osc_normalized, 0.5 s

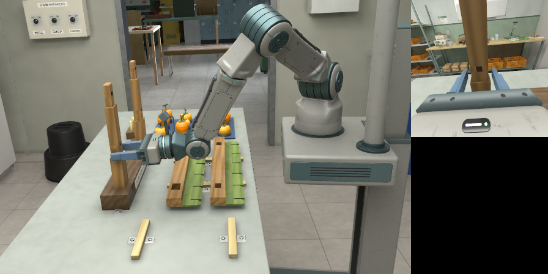R 627 277 147, 99 11 -8, 11 -99 1, 56. Base. Camera 211 1264 581, 16 -92 -36, -99 -15 -5

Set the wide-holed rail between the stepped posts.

[-0.133, -0.019, 0.003, -0.002, 0.001, 0.000, -0.01, 0.000, 0.000, 0.000]
